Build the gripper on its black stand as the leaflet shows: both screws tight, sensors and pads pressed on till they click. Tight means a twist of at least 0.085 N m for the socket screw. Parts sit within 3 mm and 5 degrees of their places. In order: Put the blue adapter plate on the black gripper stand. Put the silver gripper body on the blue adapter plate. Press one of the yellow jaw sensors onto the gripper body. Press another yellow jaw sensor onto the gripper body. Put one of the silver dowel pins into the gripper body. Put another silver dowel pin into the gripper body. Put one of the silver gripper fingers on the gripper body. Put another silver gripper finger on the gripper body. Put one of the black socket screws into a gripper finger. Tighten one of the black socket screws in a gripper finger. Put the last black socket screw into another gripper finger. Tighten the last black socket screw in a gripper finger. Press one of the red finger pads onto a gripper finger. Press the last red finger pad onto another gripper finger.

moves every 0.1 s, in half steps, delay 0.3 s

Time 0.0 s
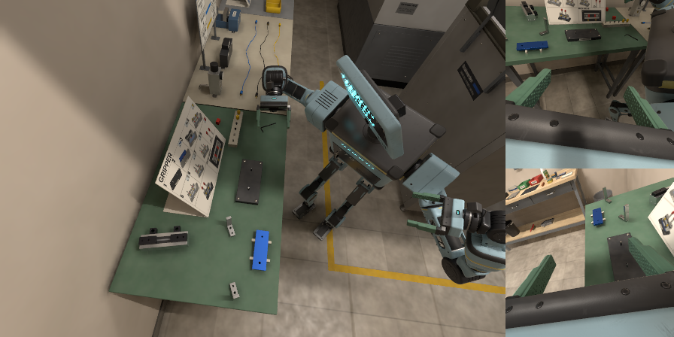C558 R530688416499537407400509505110e547717524 L639677328421544542549507587110e707725292

hold
R500496500 L500496500
R500486500e495496494 L501486502e511484503
R501472502e494488492 L501474502e517470507
R501462502498500501500e496476493 L501464502498500501500e517460507
R501454502e492466493 L501452502e518448504
R501448502e489462492 L502448499e518444504
R501450502e493460495 L502450499e514448506
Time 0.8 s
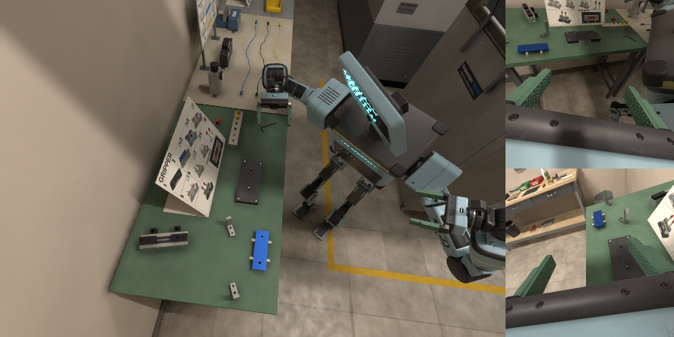C558 R530683416499536407400508505110e546715523 L639673328421544541549507587110e709721292

R500452500501500502500e496458497 L501452502e510452506
R500454500e499458498 L501456502e506456508
R501452502498500501500e500456500 L501454502499500503500e508454507
R501462502e503464501 L501460502e505462506
R501466502e503466501 L501464502e504464507
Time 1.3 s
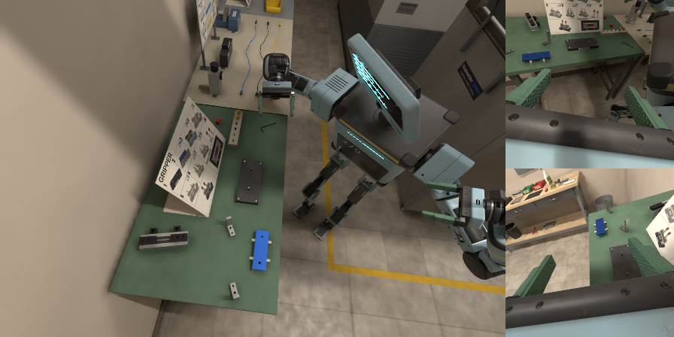C558 R531669417498536407400507505110e544705522 L640659328420544541549508587110e713706294

R500462500e502464499 L500462500e505462509
R500460500e503460501 L502460499e506460511
R503458501e505456502 L503458501e508458512
R501460502e506456503 L501462502e509458513
R498462501e507456505 L500462500e509458513
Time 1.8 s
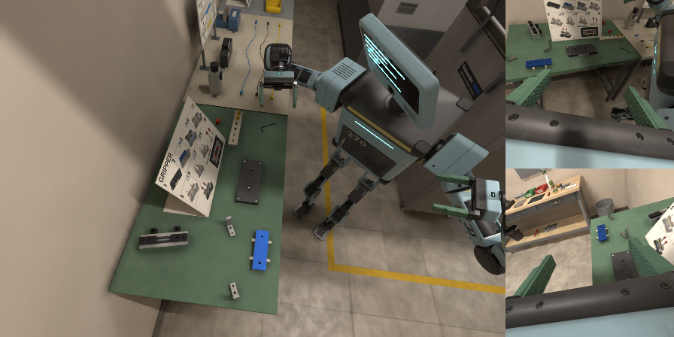C558 R531658417499535406400507504110e545694522 L640648329420543541549509586110e715695296

R497466499e507456505 L497464499e512458514
R499474498e509460504 L496472497e514464518
R496486497502502499500e512466505 L495484496501500497500e514474522
R495502496504502498500e505484502 L495498496503500496500e512486514
R496506497 L495504496
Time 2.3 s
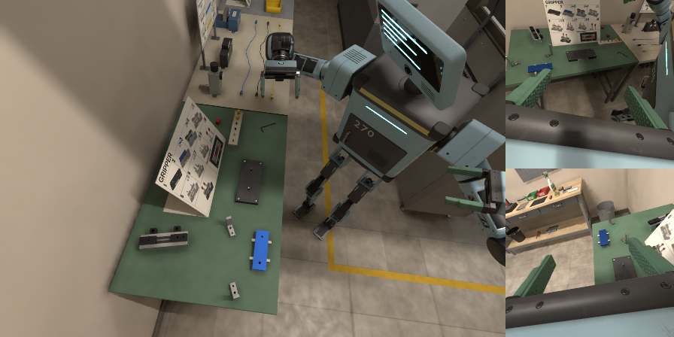C558 R531647417499535406400507504110e546682523 L640637329420544541549509587110e717684299

R497506499501500497500
hold
hold
hold
B501501497
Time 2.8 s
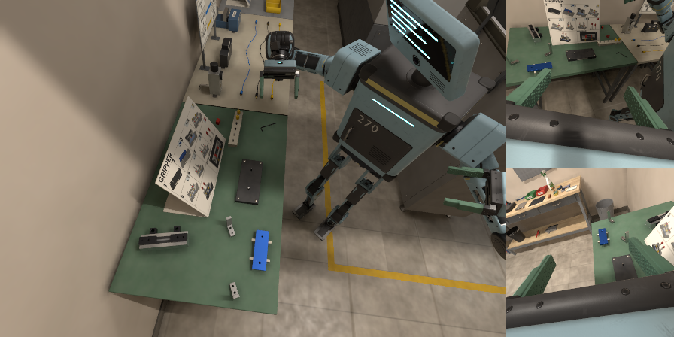C558 R530648416499537407401509505110e548678523 L639637327421544542550507587110e719680302

B502505491
B505509482
B507512474
B509516467
B511519460
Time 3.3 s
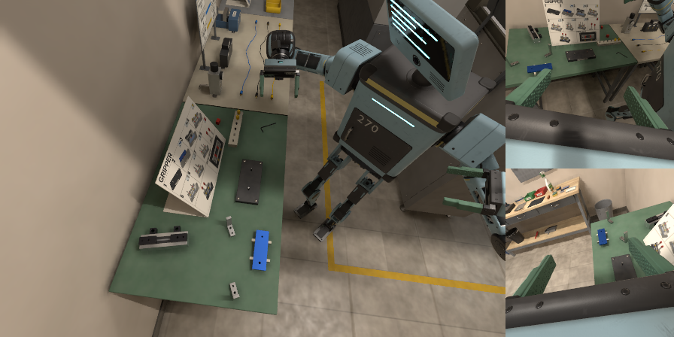C558 R530648418497536407401509507110e549678524 L637636327421545543551507586110e718680300

B513522453
B515525447
B516528442
B518530436
B520532431
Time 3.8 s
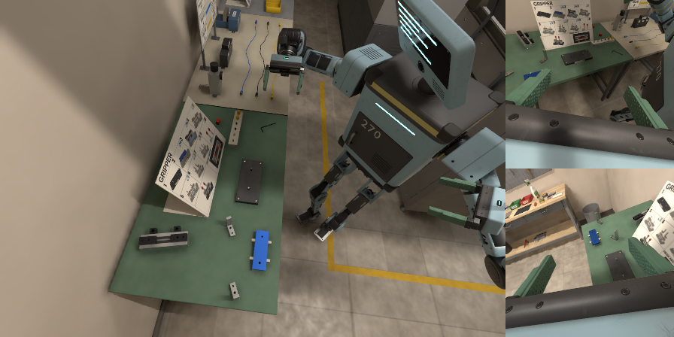C558 R533647424483536408403509522110e565678526 L625636318429544554563507577110e702680282

B521533429
B521535426
B522535424
B522536423
B522536422
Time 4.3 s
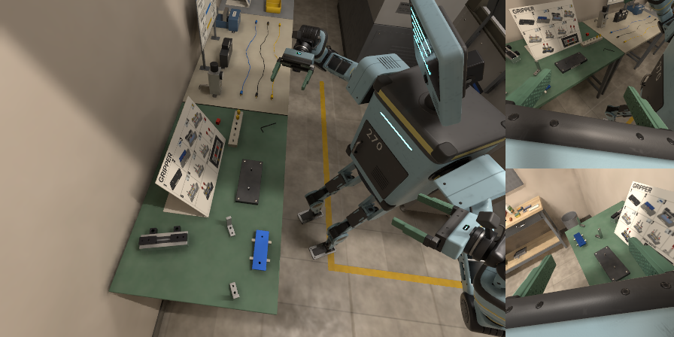C558 R539647434460536416412509546110e595678525 L601636308445544571581507558110e668680254

B523536422
B522535424
B521535426
B520533429
B520532432
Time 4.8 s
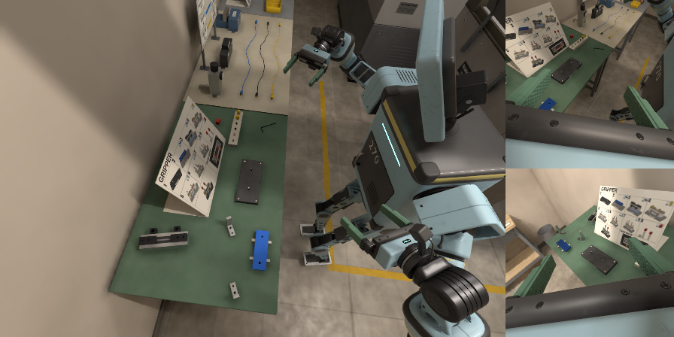C558 R549647444437536431429509570110e630678514 L571636305469544584595507532110e619680234

B518530436
B517527441
B515524448
B513522454
B510519460
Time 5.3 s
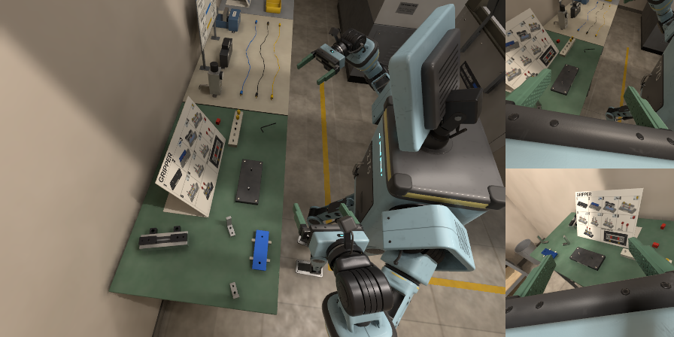C558 R560647449421536450450509586110e657678495 L545637309492544589600507506110e571680228

B508516467
B507512475
B505508483
B502504491
hold
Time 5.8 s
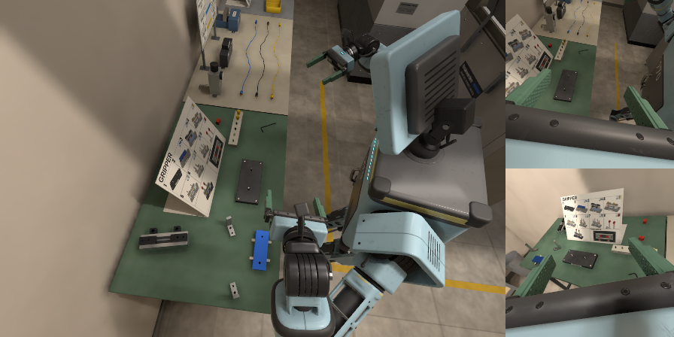C558 R567647451414536463464509593110e671678480 L530636315506544589599507490110e542680231

hold
hold
hold
hold
hold
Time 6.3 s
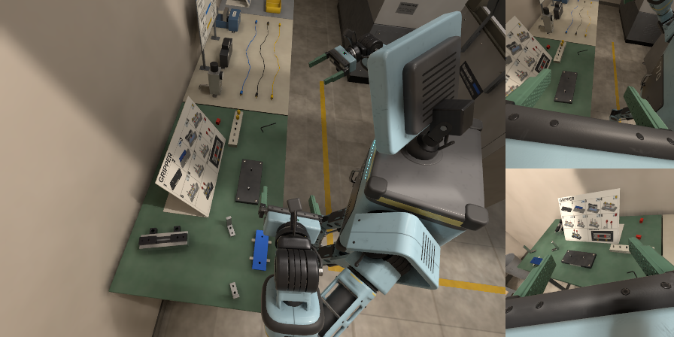C558 R568647451414536465466509594110e673678477 L529636317508544589599507488110e536680233

hold
L500512500498500501464
L498528496496500500500
L495550496493500499500
L495572494488498499500
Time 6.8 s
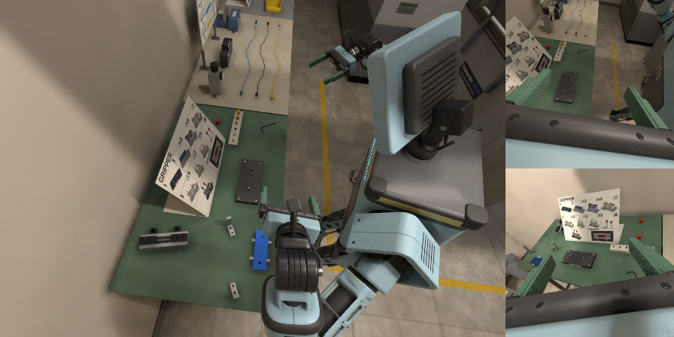C558 R568647451414536465466509594110e673678477 L528637317508544589599507488110e536680233

L494594492487498500500
L494604492485498501500
L492608493484498499500
L491608491484498499500
L493608490482498500500
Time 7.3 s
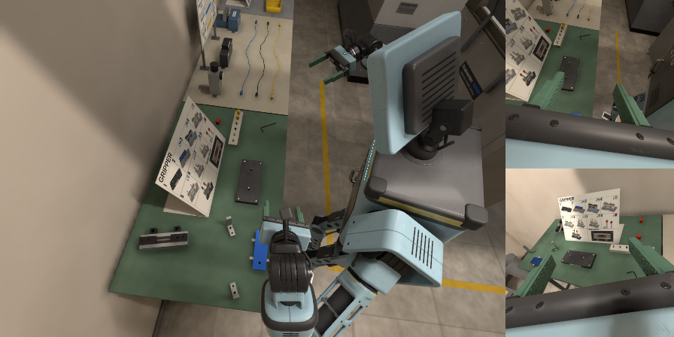C558 R568647451414536465466509594110e673678477 L527656315507553585599506488074e541691234

L493606490482498500500e558534490
L493606490482498500500e561518478
L493608490482500500500e556518482
L493608490484498499500
L491606491484498499500
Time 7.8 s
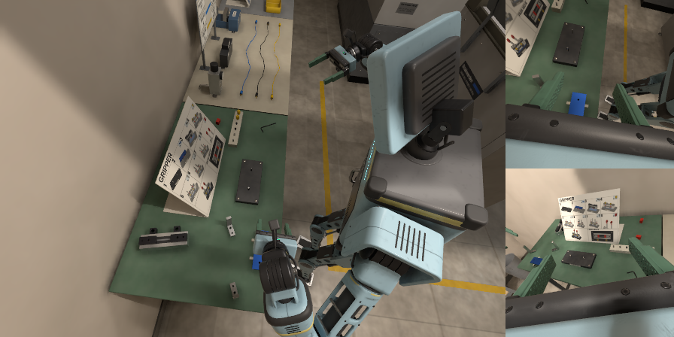C558 R568647451414536465466509594110e673678477 L525686313506565576599504489074e557707234

L491606491482498500500
L493606490482498500500
L493596490486498498500
L494582492488498499500
L495556496489498501500e516510505
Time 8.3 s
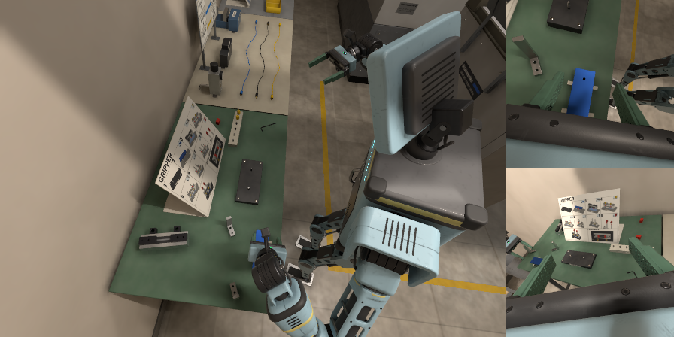C558 R568647451414536465466509594110e673678477 L523717310506577564599501489074e571712232

L496532497
L499514498
hold
L500500500
hold
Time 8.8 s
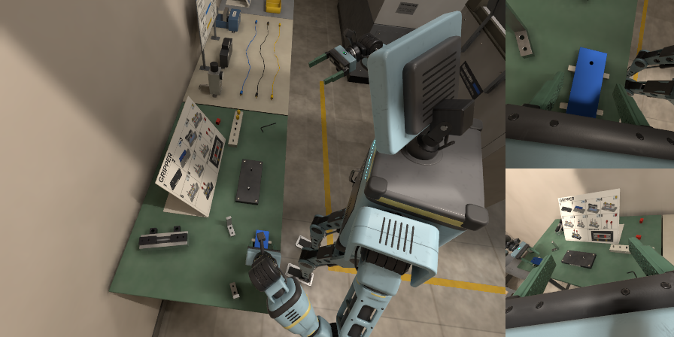C558 R568647451414536465466509594110e673678477 L521734308505582557600500490074e576714233

hold
L500504500
L499508498
L497516499497500499500
L497524499497502499500
L499528498
L499526498
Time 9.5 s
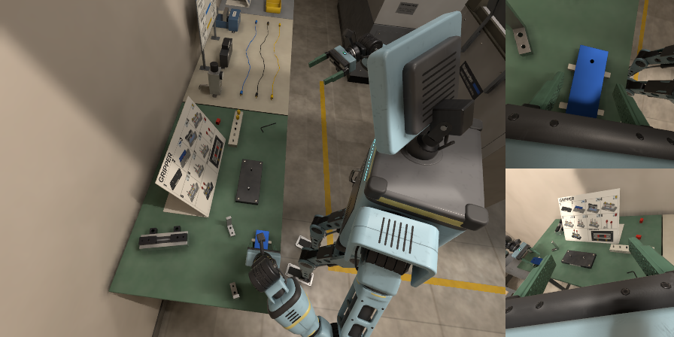C558 R568647451414536465466509594110e673678477 L521735308505582557600500491074e577715233

L500518500
L500512500
hold
hold
L500500500500500500460
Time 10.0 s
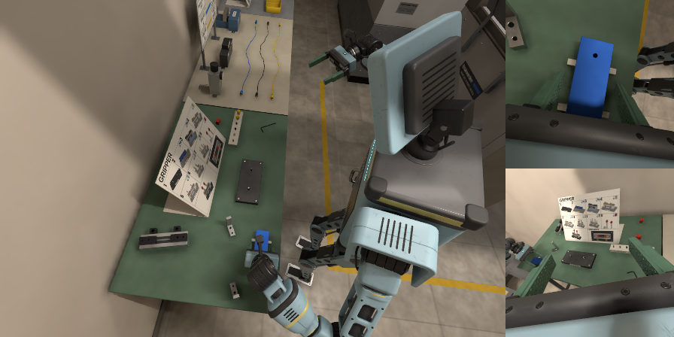C558 R568647451414536465466509594110e673678477 L521741308506582556599500490074e578715233

L500500500500500500460
L500500500500500500460
L500500500500500500460
L500500500500500500490
L500500500500500500490
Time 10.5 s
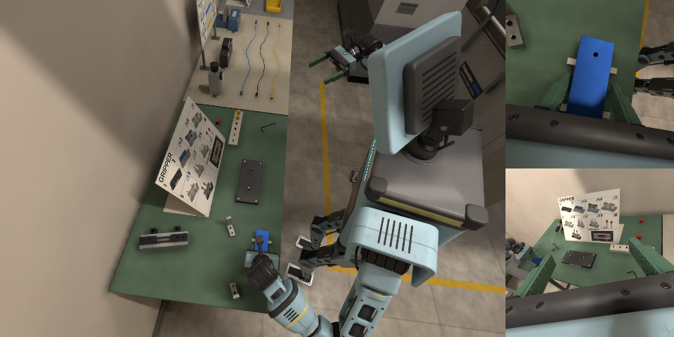C558 R568647451414536465466509594110e673678477 L521742308506582556599500490053e579716233

L500500500500500500490
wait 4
L500494500
L499486503
L497474515
L494468532
L491468561e451516536
L488474585e440524558
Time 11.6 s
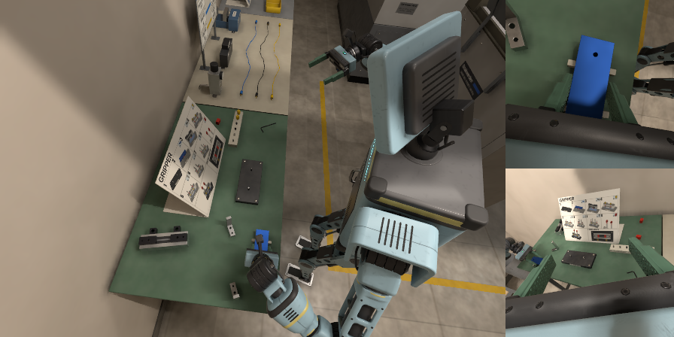C558 R568647451414536465466509594110e673678477 L521740308506583556599500490052e578715233

L485480598e437524569
L484484600e440522576
L484486600
L484486600
L484488600
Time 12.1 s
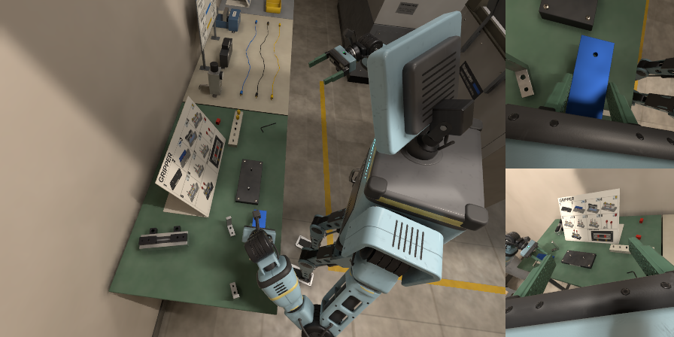C558 R568647451414536465466509594110e673678477 L518733329506583556599499490052e564719245

L486488599e462508592
L485486602
L484488600
L484492600
L486496595503498501500e482490583
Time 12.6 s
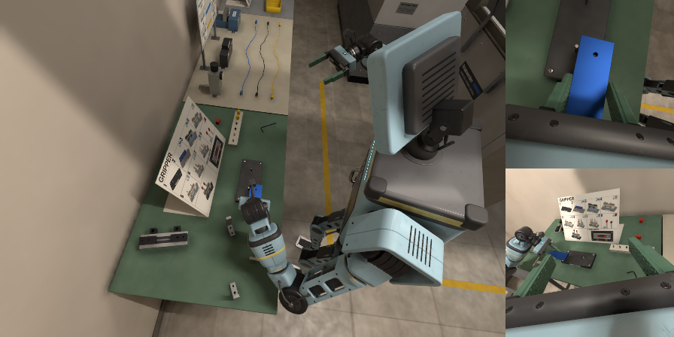C558 R568647451414537465466509594110e673678477 L513731357506583556599499490052e550723269

L487504579e490494568
L491512556e496496545
L495514530
L498512510
hold
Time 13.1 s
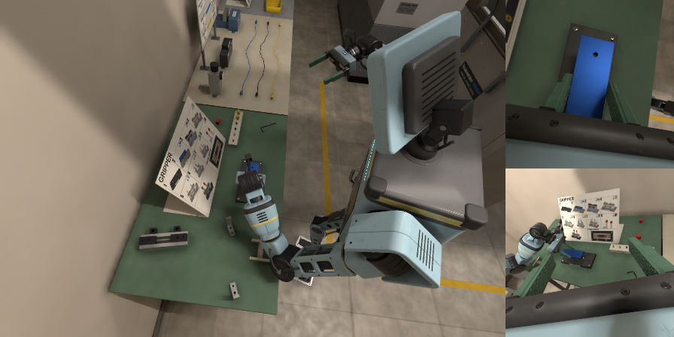C558 R568647452414537465466509594110e673678477 L510730382506583556600500490052e543720292

L500502500
hold
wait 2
L500502500
L499506498500502500500
L499512498
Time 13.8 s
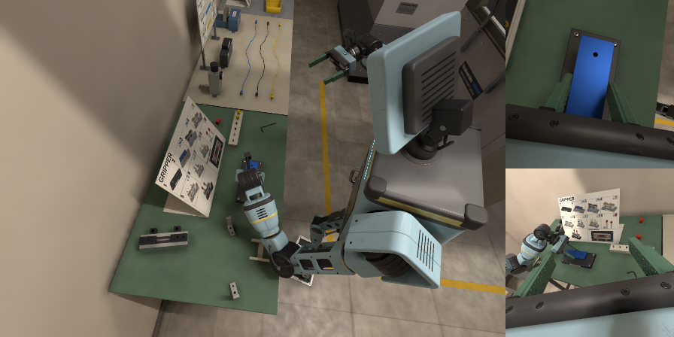C558 R568647451414536465466509594110e673678477 L509733385505582556600500490052e543720295

L499516498
L502516499
L500514500
L500514500
L500514500
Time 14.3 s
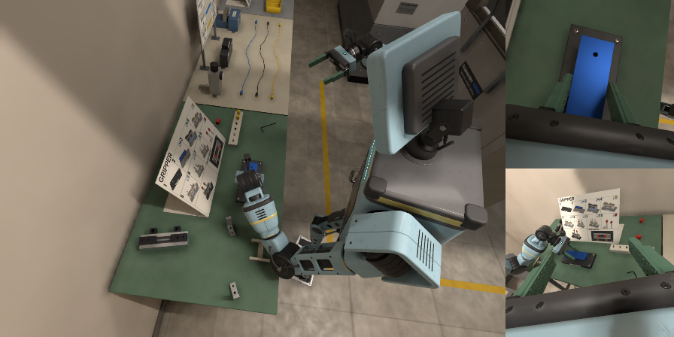C558 R568647451414536465466509594110e673678477 L509736384506582556599500490052e544721294

L500514500
L500514500
L500510500
L500504500
L500502500
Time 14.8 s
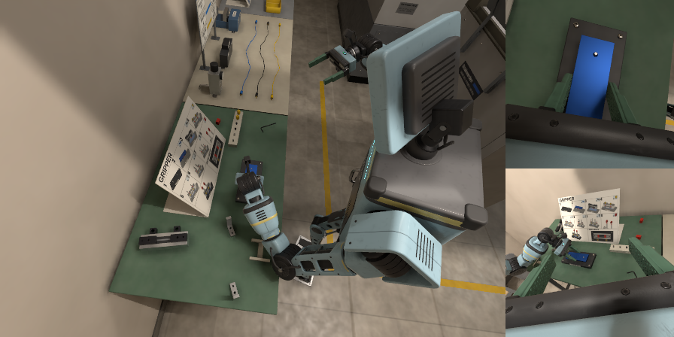C558 R568647451414536465466509594110e673678477 L509740384506582556599500490052e545722293

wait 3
L500500500498500501511
hold
L500500500
hold
hold
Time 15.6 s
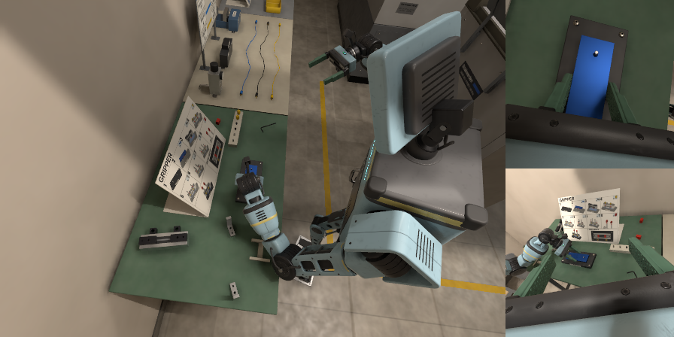C558 R568647451414536465466509594110e673678477 L509741384506583556599500490055e545722293

hold
L500490500
L499478498
L495462491500496500500
L488452481500490500500e493494499
L474450462500478500500
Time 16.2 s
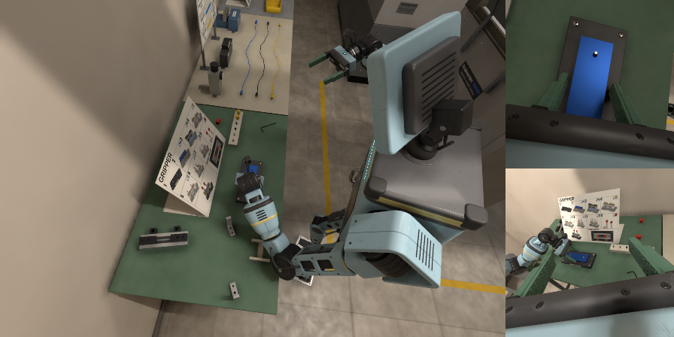C558 R568647451414536465466509594110e673678477 L509739384506583556599500489063e545721293

L464456444500468500512
L457468434500466500500
L456478433500464500500
L456486433500464500500e509506466
L456490433500464500500
